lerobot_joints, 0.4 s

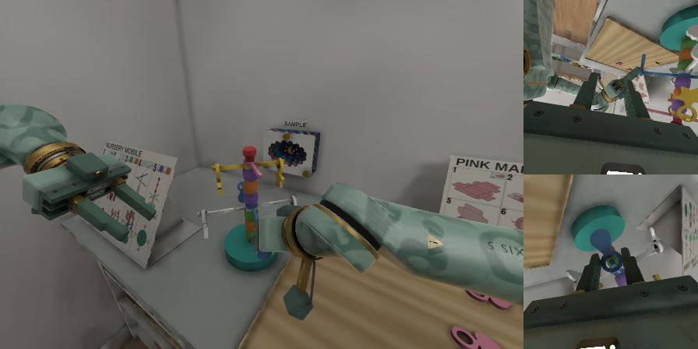R joints 117 4 -86 104 -131 66 -128, 490 189 150, 33 65 -68, -70 65 28, 33. L joints 95 118 -53 124 -52 94 -88, 337 340 239, 22 -77 -59, 96 28 -1, 40. Torso joints 152. Base. Head 31 23. Camera 237 48 417, 79 47 -39, 51 -86 0
{"right_j1.pos": 117.0, "right_j2.pos": 4.2, "right_j3.pos": -86.1, "right_j4.pos": 104.0, "right_j5.pos": -131.1, "right_j6.pos": 65.9, "right_j7.pos": -128.3, "right_grip.pos": 30, "left_j1.pos": 94.6, "left_j2.pos": 117.7, "left_j3.pos": -53.3, "left_j4.pos": 124.5, "left_j5.pos": -52.0, "left_j6.pos": 94.4, "left_j7.pos": -87.9, "left_grip.pos": 37, "t1.pos": 151.6, "forward.pos": 0.0, "left.pos": 0.0, "turn_left.pos": 0.0, "pan.pos": 31.0, "tilt.pos": 23.0}

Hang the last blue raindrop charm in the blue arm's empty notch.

{"right_j1.pos": 116.9, "right_j2.pos": 4.2, "right_j3.pos": -86.3, "right_j4.pos": 104.2, "right_j5.pos": -131.6, "right_j6.pos": 66.0, "right_j7.pos": -127.7, "right_grip.pos": 0, "left_j1.pos": 94.6, "left_j2.pos": 117.7, "left_j3.pos": -53.3, "left_j4.pos": 124.5, "left_j5.pos": -52.0, "left_j6.pos": 94.4, "left_j7.pos": -87.9, "left_grip.pos": 37, "t1.pos": 151.6, "forward.pos": -0.1, "left.pos": 0.1, "turn_left.pos": 0.0, "pan.pos": 30.9, "tilt.pos": 23.0}
